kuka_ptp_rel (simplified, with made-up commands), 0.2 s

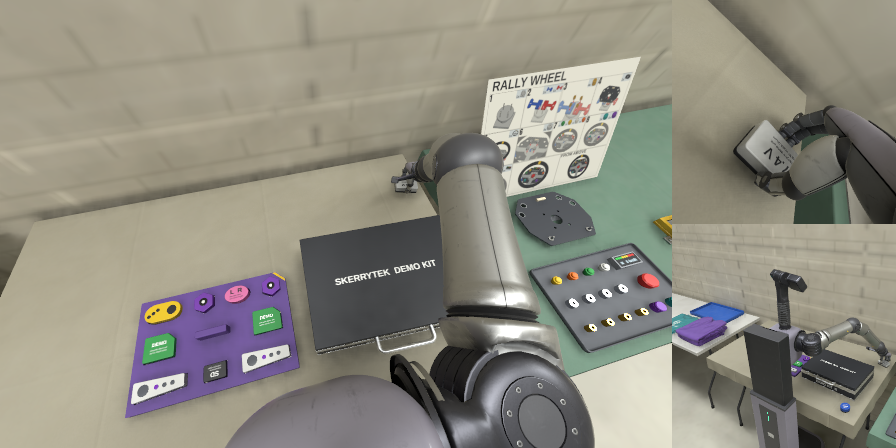R joints 101 20 -12 61 77 -10 -76, 611 -385 18, 0 0 -100, 96 -29 0, 35, tips 13 15 104, 20 62 105, 5 62 105, -8 34 52. Torso joints 743. Base. Head -14 57. Camera 119 -19 662, 52 -13 -84, -25 -97 0

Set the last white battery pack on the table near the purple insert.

PTP_REL {A1 0.63, A2 -0.15, A3 -0.30, A4 0.55, A5 -0.13, A6 -0.07, A7 0.19}
GRIP(19.9)
SET_ring({ring_x 0.0, ring_y 0.0, ring_z -1.0})
